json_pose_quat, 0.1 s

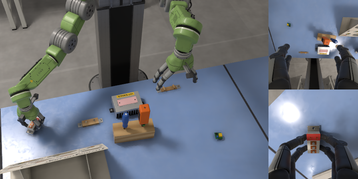R 439 -564 31, 0 0 -100, 54 84 0, 28, tips 18 -21 146, 18 23 147, -18 23 146, -18 -22 146. L 626 28 419, 0 0 -100, 0 -100 0, 126, tips 18 74 147, 18 -74 147, -18 -74 147, -18 74 147. Base. Camera 1252 -358 1319, -56 20 -81, 28 96 5
{"right": {"position": [0.439, -0.564, 0.031], "rotation": [0.002, -0.280, -0.960, 0.002], "gripper": 0.028, "thumb": [0.018, -0.021, 0.146], "index": [0.018, 0.023, 0.147], "middle": [-0.018, 0.023, 0.146], "ring": [-0.018, -0.022, 0.146]}, "left": {"position": [0.626, 0.028, 0.419], "rotation": [0.001, -1.000, 0.000, 0.001], "gripper": 0.126, "thumb": [0.018, 0.074, 0.147], "index": [0.018, -0.074, 0.147], "middle": [-0.018, -0.074, 0.147], "ring": [-0.018, 0.074, 0.147]}, "base": [0.000, 0.000, 0.000]}

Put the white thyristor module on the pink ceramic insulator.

{"right": {"position": [0.442, -0.544, 0.060], "rotation": [0.002, -0.250, -0.968, 0.002], "gripper": 0.013, "thumb": [0.018, -0.007, 0.141], "index": [0.018, 0.002, 0.139], "middle": [-0.018, 0.003, 0.140], "ring": [-0.018, -0.003, 0.140]}, "left": {"position": [0.625, 0.029, 0.419], "rotation": [0.000, -1.000, 0.000, 0.001]}}
